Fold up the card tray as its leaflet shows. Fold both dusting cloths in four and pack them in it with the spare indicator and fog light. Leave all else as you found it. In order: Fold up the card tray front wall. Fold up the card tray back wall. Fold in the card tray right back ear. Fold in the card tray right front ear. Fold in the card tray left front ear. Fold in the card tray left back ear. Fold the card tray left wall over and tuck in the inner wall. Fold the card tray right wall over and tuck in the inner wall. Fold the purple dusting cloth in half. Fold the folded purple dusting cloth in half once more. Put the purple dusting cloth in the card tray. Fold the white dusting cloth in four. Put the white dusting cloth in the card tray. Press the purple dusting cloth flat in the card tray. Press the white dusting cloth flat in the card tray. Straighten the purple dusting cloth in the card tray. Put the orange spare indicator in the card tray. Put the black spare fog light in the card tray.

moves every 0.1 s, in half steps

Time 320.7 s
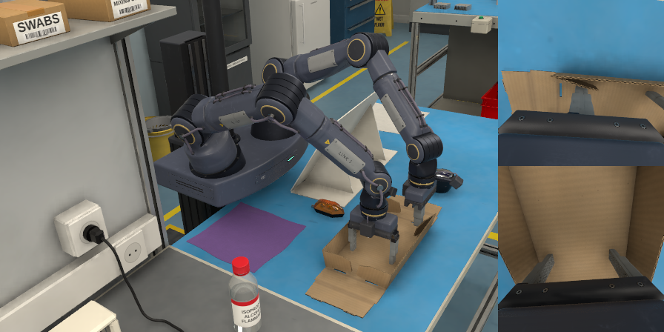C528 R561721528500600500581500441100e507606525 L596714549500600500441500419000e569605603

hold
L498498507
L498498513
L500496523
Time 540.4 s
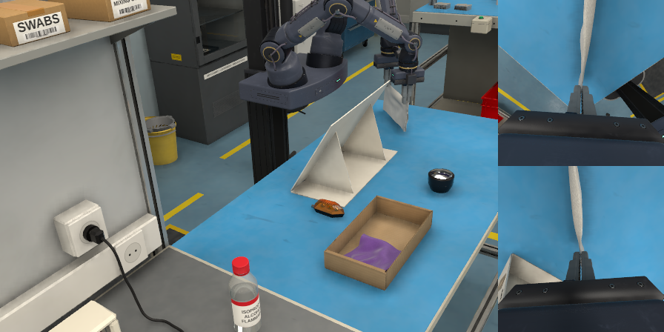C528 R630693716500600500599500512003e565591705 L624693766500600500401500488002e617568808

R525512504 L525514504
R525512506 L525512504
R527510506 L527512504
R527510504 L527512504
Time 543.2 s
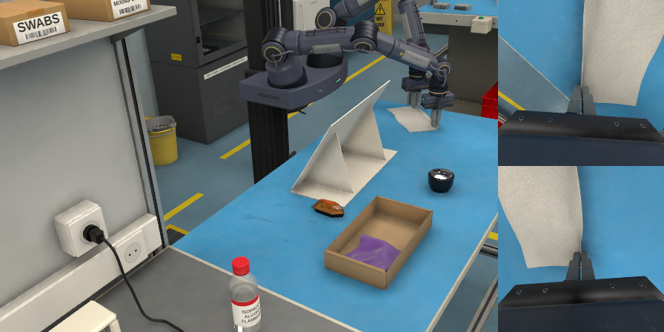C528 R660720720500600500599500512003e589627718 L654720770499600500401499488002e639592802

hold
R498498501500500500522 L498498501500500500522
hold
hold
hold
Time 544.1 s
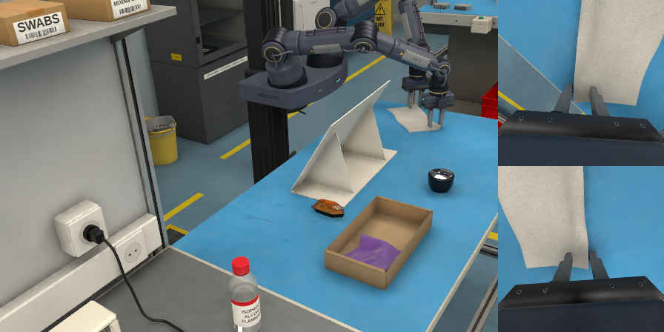C528 R660720720500600500599500512031e589627718 L654720770499600500401499488031e639592802

R522498503500500500509 L522498503500500500509
R527496504 L527496504
R520490504 L522492501
R510484503 L511484501
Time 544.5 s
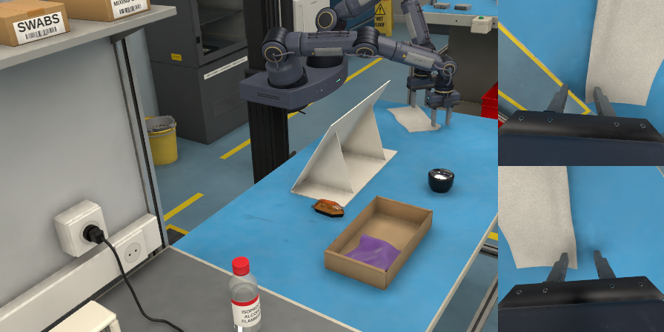C528 R666719720500600500599500512046e592634723 L660720770499600500401499488045e641593805

R500470500 L502470499
R500452500 L500454500501502497500
R492442501500508500500 L500444494499510498500
R477442500500520500500 L499446490500520500500
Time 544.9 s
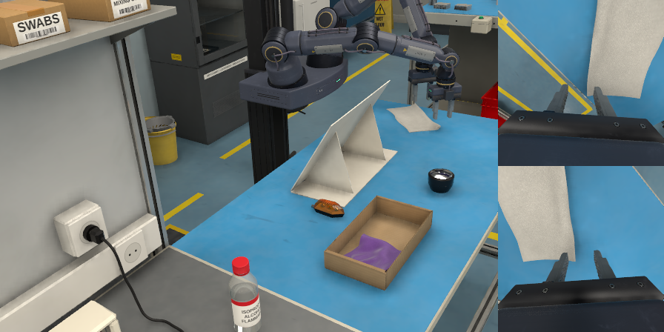C528 R666711721500600500600500510046e591628723 L661711770500600500400500491045e639588808

R465448495500530500503 L499454485500528500500
R460456495500534500500 L496464482500532500500
R458464495500534500504 L495470480500534500500
R459466497502534499500 L495472480500534500500
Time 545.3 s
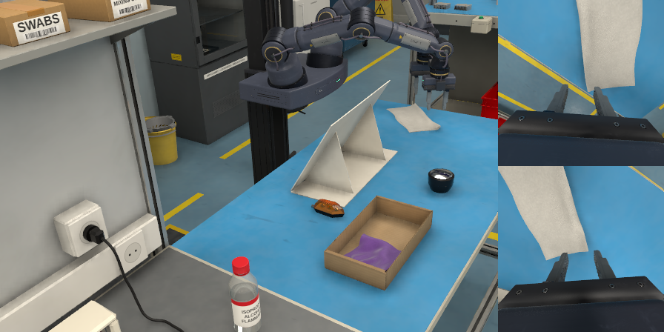C528 R659702720500600500599500487048e586613717 L661703766500600500401500514045e637584811

R458470502504534499503 L496476482500534500500
R460478505505534496500 L494482483499532503500
R463486510504534494500 L496490482496532506500
R465494516508532491500 L496496482494532506500
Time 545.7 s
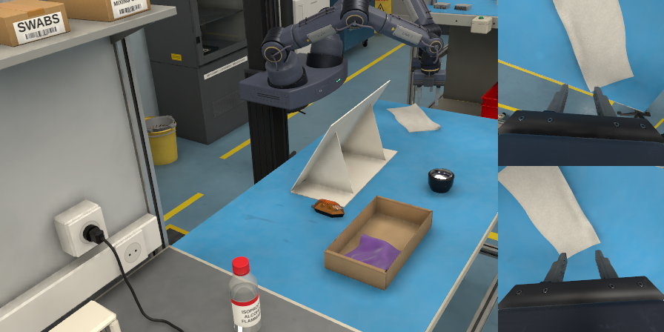C528 R651697721503600502593498462051e579602714 L660700763498600499407498537045e638585813

R467498522509532490500 L495498480494532506500
R467500522509532490500 L495500480494532506500
R468500524509530489500 L495502479494532508500
R466502524511530488500 L495502480494532508500
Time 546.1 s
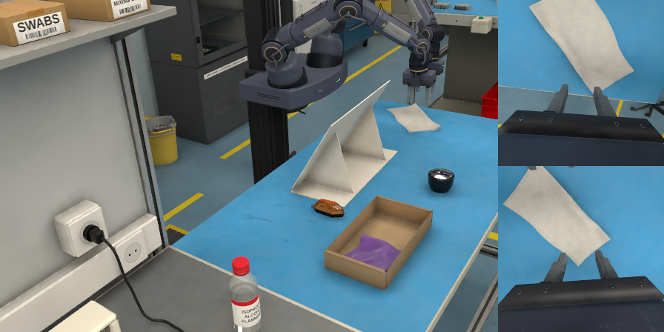C528 R644697725512599507581494442051e573594712 L660700758492600496419496558045e642589815

R467502522511532488503e474474492 L495500480492532507500
R467502522509532489500e478474497 L496502482492532507500
R469500521509530489500e480472505 L496500482494532508500
R468500524509530489500 L495500480494532508500
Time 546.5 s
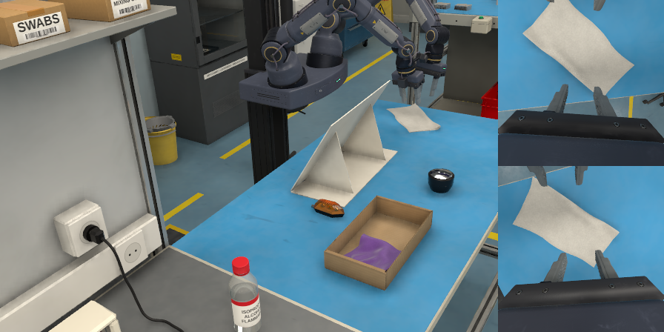C528 R638698730523597510565492424052e568587712 L659700754484599494435494576045e645594816

R469500521509532490500 L495502480492532507500
R469500521509530490500 L496502482492532507500
R469502521511530488500 L496502482494532508500
R467502522511530488500 L495500480494530508500
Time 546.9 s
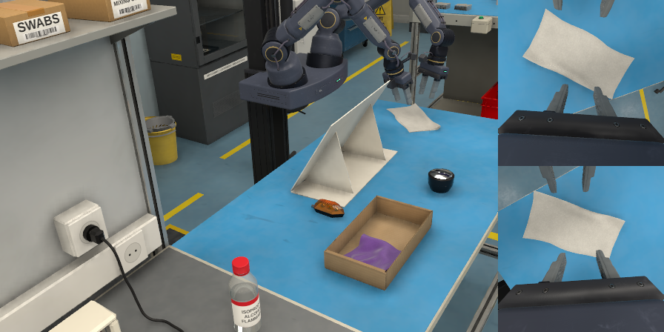C528 R632698734533594510545494411054e566581717 L659701750477597494455495589045e648600815

R467500522509532489500 L496500482494530506500
R467500522509532489500 L496500482492532507500
R470500519509530489503 L495502485494530506500
R474500515508526491500 L495502485494526506500
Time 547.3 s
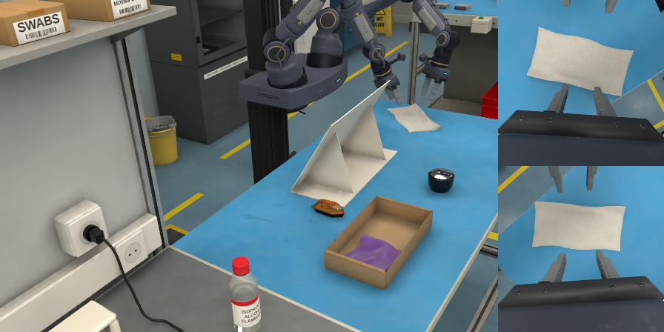C528 R626699738542591508526497403054e565576728 L658701747471596495474498597045e650606813

R477500512506520494500 L495500487496522506500
R484500508505514496500 L497498492497514503500
R491500503501508497500 L497498497498508501500
hold
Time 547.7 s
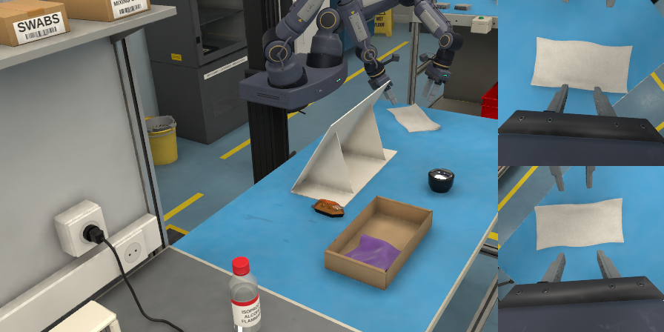C528 R622699740547588506512500401057e566574734 L658702745467594496488500599045e651609811

hold
hold
L497502499
L498508501
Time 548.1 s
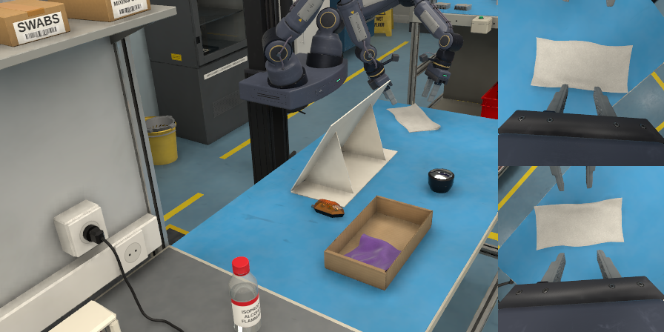C528 R622699740547588505512500401057e566574735 L658702745467594496488500599045e651609811

L498516501
L499524503
L499534503
L501540502
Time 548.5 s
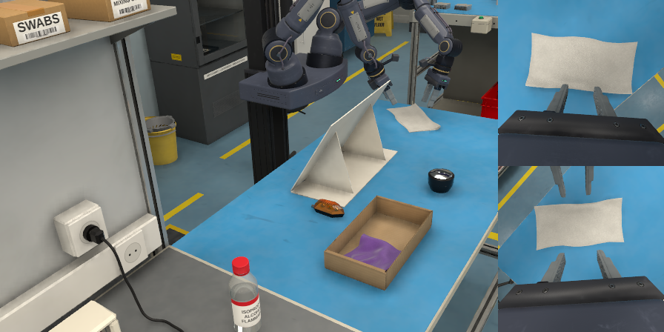C528 R622699740547588505512500401057e566574735 L658708745467594496488500599045e652612810

L499544503
L499542503500500500500
L499536503
L499528503
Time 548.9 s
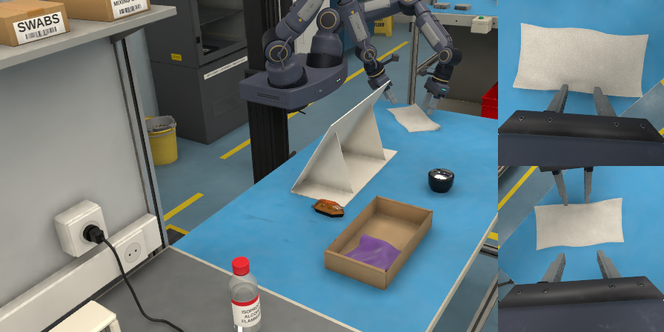C528 R622699740547588505512500401057e566574735 L658717745467594496488500599045e653618809

L499518503
L499510503
L498504501
hold
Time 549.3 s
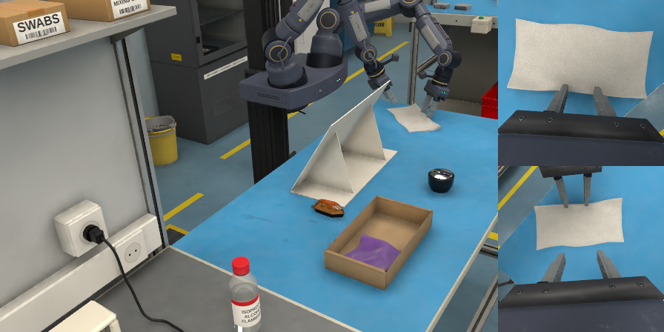C528 R622699740547588505512500401057e566574735 L658719746467594496488500599045e654620808

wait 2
L498500501
L498502501
L498504501
L497504499
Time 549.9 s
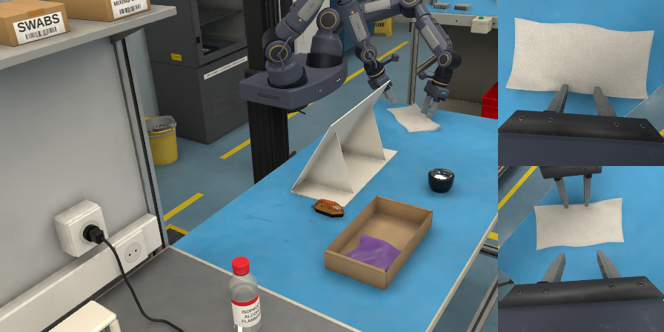C528 R622699740547588505512500401057e566574735 L658720746467594496488500599045e654620808

L497506499
L498504501
L498504501
hold
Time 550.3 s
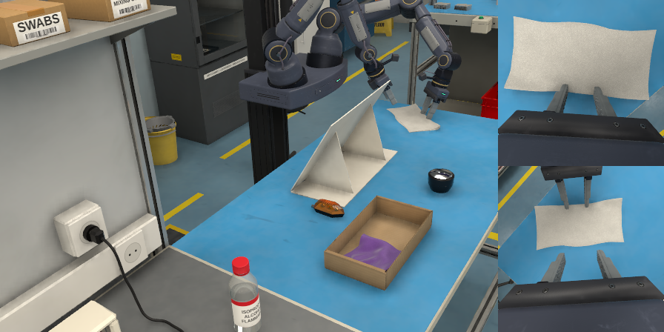C528 R622699740547588505512500401057e566574735 L658721746467594496488500599046e654621808

hold
hold
L498504501
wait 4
L498504501502500499500
hold
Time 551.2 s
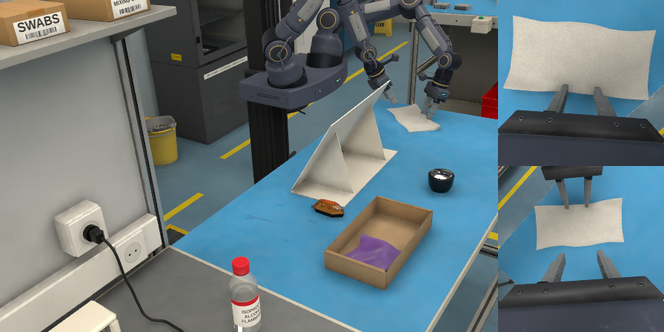C528 R622699740547588505512500401057e566574734 L658721746467594497488499599045e654621807

hold
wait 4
L498504501500500500495
hold
hold
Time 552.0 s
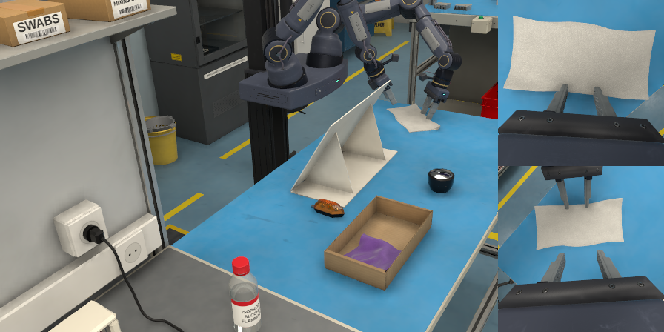C528 R622699740547588505512500401057e566574734 L658721746467594497488499599045e654621807

hold
hold
hold
L499504503502500499495
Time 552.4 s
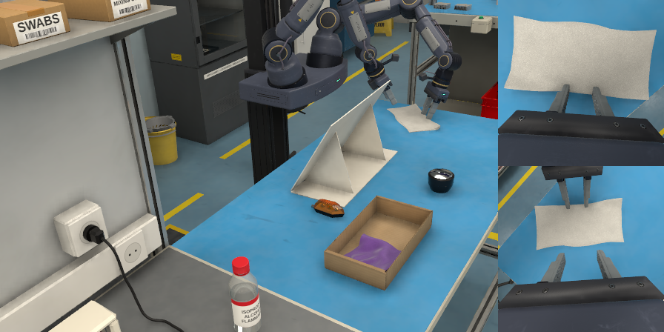C528 R622699740547588505512500401057e566574734 L659721745467594497488499599037e654621807

hold
L497504503
hold
L497504503502500499495
hold
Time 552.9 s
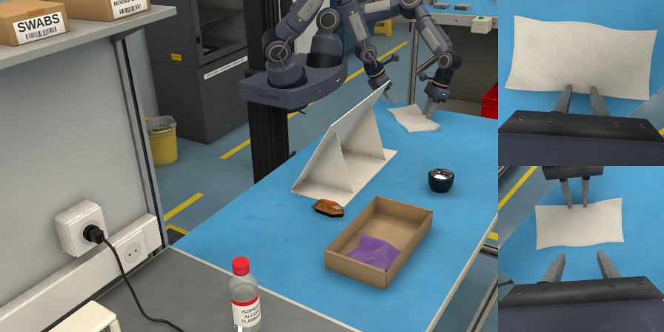C528 R622699740547588505512500401057e566574734 L659721745467594497488499599032e653621807

hold
hold
L498504505500500500494
hold
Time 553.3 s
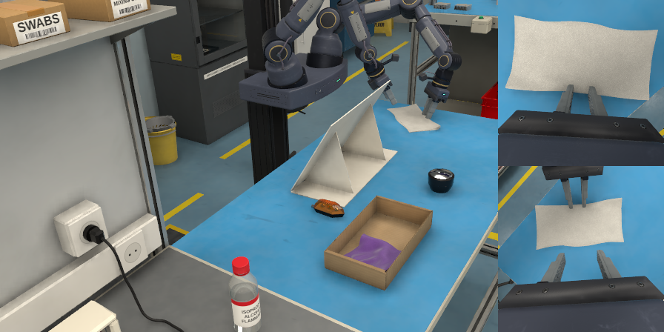C528 R622699740547588505512500401057e566574734 L659721745467594497488500599026e654621807

hold
L497504503
L497506503503500501494
hold
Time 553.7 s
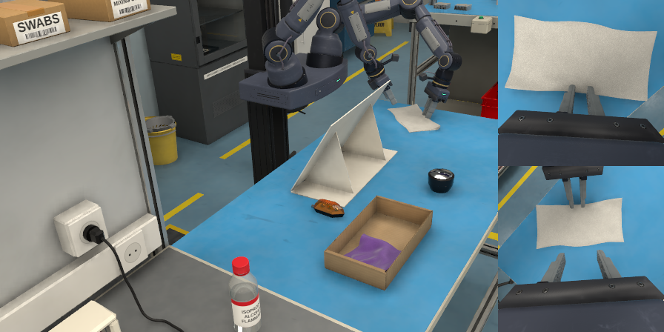C528 R622699740547588505512500401057e566574734 L659721745467594497488499599020e654621807

hold
L498504505
L498504505502500499493
hold
hold
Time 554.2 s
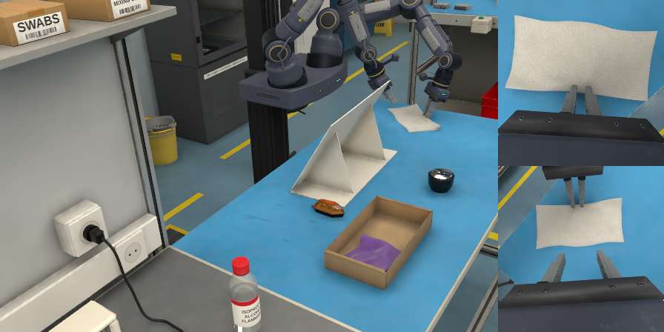C528 R622699740547588505512500401057e566574734 L659721745467594497488499599014e654621807

L496506506
L496506506502500499493
L496504506502500499493
L496504506
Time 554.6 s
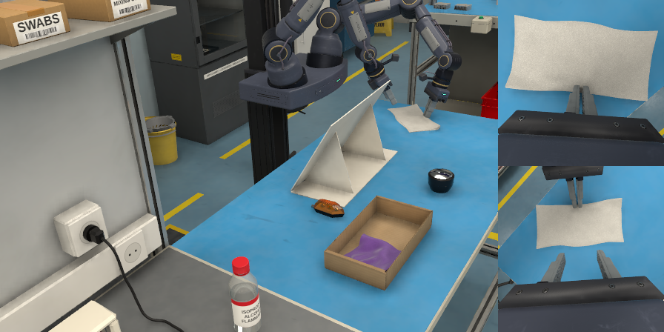C528 R622699740547588505512500401057e566574734 L659721745468595497488499599005e654621807

L496506506503500501495
hold
hold
L496504506
hold
L496506506
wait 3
L495494504502502499500
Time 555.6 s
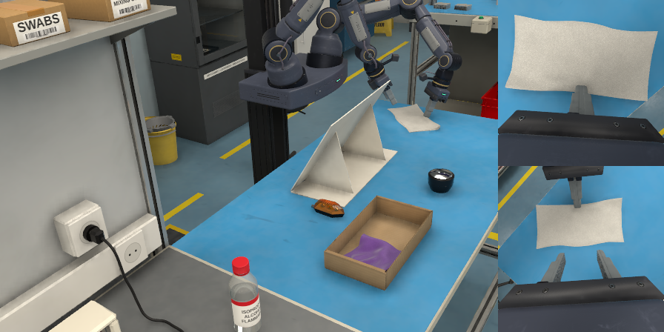C528 R622699740547588505512500401057e566574735 L659721745467594497488499599000e653621807

L495484504502502499516
L496480499501500496500
L494486500501500491534
L492492501502502489500
